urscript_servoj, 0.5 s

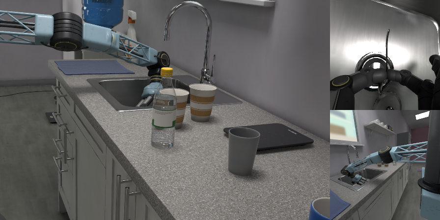R joints -75 89 58 42 -87 93 -160, 151 859 27, 49 -19 -85, 4 -97 24, 0, tips 0 -9 157, 30 100 174, 0 12 159, -30 100 174. Torso joints 523. Camera 1696 206 606, -87 39 -29, 39 92 6
servoj([-1.3158, 1.5611, 1.0160, 0.7361, -1.5167, 1.6210, -2.7868])
rq_move(255)
set_thumb([0.000, -0.009, 0.157])
set_index([0.030, 0.100, 0.174])
set_middle([0.000, 0.012, 0.159])
set_ring([-0.030, 0.100, 0.174])
set_torso([0.523])

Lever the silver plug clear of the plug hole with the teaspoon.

servoj([-1.3217, 1.5572, 1.0149, 0.7471, -1.5090, 1.6243, -2.7739])
set_thumb([0.000, -0.007, 0.156])
set_index([0.030, 0.099, 0.174])
set_middle([0.000, 0.009, 0.158])
